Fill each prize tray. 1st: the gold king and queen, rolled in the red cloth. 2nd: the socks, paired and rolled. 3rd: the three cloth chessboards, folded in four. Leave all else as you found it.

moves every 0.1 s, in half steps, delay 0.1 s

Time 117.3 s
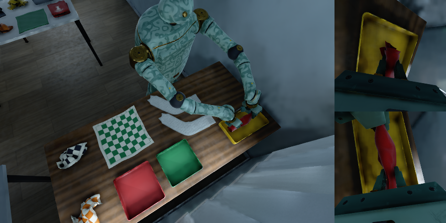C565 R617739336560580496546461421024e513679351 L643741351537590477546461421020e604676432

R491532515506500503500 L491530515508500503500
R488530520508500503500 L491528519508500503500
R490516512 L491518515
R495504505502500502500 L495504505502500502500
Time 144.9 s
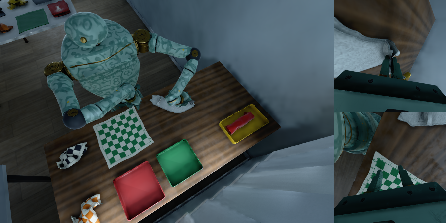C565 R444729364500600500597500474044e399651311 L539742384564567538558425533007e537672418

L483516491506500487500
hold
hold
hold
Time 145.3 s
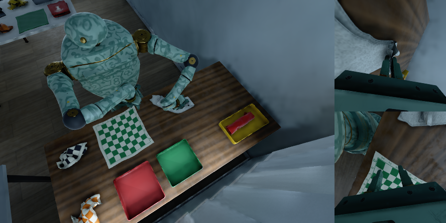C565 R444729364500600500597500474044e399651311 L537744383568562539553421531007e535673412

hold
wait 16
L500498502500500500512
hold
hold
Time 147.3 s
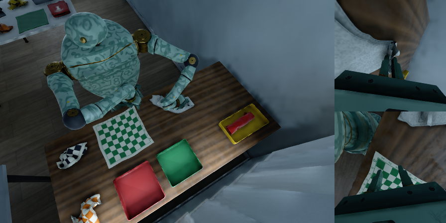C565 R444729364500600500597500474044e399651311 L537744383568562539554422531019e535673412

hold
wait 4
L478488488
L461474477
L467470480497500506500
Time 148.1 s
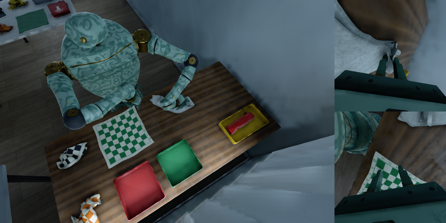C565 R444729364500600500597500474044e399651311 L534743382568562539554422531019e534670408

L483474491491500515500
L496478501488500522500
L501478504485500526500e521502568
L504480503484500526500
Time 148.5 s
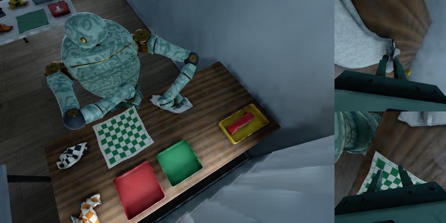C565 R444729364500600500597500474044e399651311 L530737380560572535563431536019e537668416

L508482503484500526500
L507488505485500528500
L507494505485500528500
L509498506483500528500
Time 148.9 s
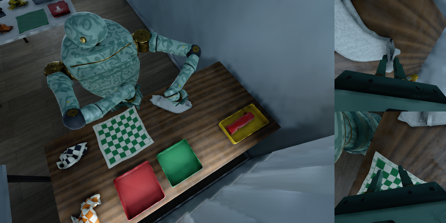C565 R444729364500600500597500474044e399651311 L532734380546585527574447542019e539668427

L513502508483500528500
L515502509484500526500
L516504511484500526500
L520506512483500528500
